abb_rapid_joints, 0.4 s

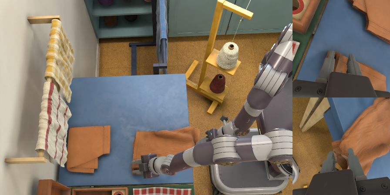R joints -54 11 84 73 -126 31 93, 363 65 826, 62 13 -78, 79 -16 60, 30. L joints -1 49 43 56 -35 -13 50, 660 148 837, 67 -14 -73, 10 -96 28, 29. Torso joints 726. Base. Camera 556 442 2246, 3 -40 -91, -100 2 -5
T_ROB_R: MoveAbsJ [-53.8,11.2,83.6,73.1,-125.7,31.1,93.4], vmax, fine, tool0;
T_ROB_R: g_MoveTo 29.8;
T_ROB_L: MoveAbsJ [-1.2,48.7,43.4,56.0,-35.0,-12.9,50.2], vmax, fine, tool0;
T_ROB_L: g_MoveTo 29.5;
Set_torso [725.9];
Set_base [0.0,0.0,0.0];

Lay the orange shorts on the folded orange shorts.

T_ROB_R: MoveAbsJ [-51.4,6.0,84.5,75.9,-128.3,20.7,95.5], vmax, fine, tool0;
T_ROB_L: MoveAbsJ [-0.7,41.1,47.1,60.9,-33.7,-14.0,48.4], vmax, fine, tool0;
Set_base [-0.1,0.1,0.0];
